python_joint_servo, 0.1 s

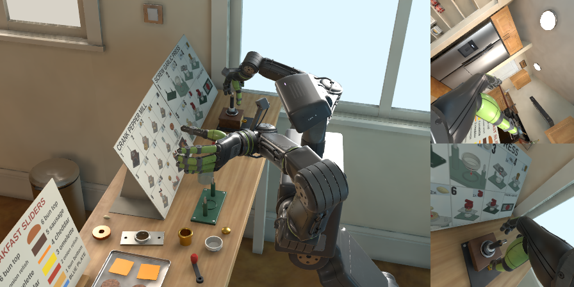R joints 101 107 -89 96 63 -74 44, 320 -682 128, 2 0 -100, 58 -81 1, 73, tips 15 3 124, 24 91 126, 6 91 125, -10 40 66, -22 40 59. L joints 9 146 53 140 -109 109 16, 319 251 537, 98 12 17, 13 -99 -9, 96, tips 15 12 123, 21 -106 124, 4 -106 125, -13 -107 122, -28 -104 102. Torso joints 395. Base. Camera 79 1352 1291, 13 -82 -56, -99 -15 1
right.servo_j([1.770, 1.871, -1.546, 1.679, 1.096, -1.294, 0.773])
right.gripper.move(0.073)
right.move_thumb(0.015, 0.003, 0.124)
right.move_index(0.024, 0.091, 0.126)
right.move_middle(0.006, 0.091, 0.125)
right.move_ring(-0.010, 0.040, 0.066)
right.move_little(-0.022, 0.040, 0.059)
left.servo_j([0.152, 2.554, 0.921, 2.439, -1.899, 1.908, 0.274])
left.gripper.move(0.096)
left.move_thumb(0.015, 0.012, 0.123)
left.move_index(0.021, -0.106, 0.124)
left.move_middle(0.004, -0.106, 0.125)
left.move_ring(-0.013, -0.107, 0.122)
left.move_little(-0.028, -0.104, 0.102)
torso.move(0.395)
base.move(0.000, 0.000, 0.000)

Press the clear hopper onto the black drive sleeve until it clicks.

right.servo_j([1.819, 1.846, -1.478, 1.671, 1.111, -1.397, 0.719])
right.gripper.move(0.072)
right.move_index(0.024, 0.091, 0.125)
right.move_middle(0.006, 0.090, 0.125)
right.move_ring(-0.010, 0.041, 0.065)
right.move_little(-0.021, 0.039, 0.060)
left.servo_j([0.154, 2.553, 0.921, 2.435, -1.899, 1.906, 0.268])
torso.move(0.394)
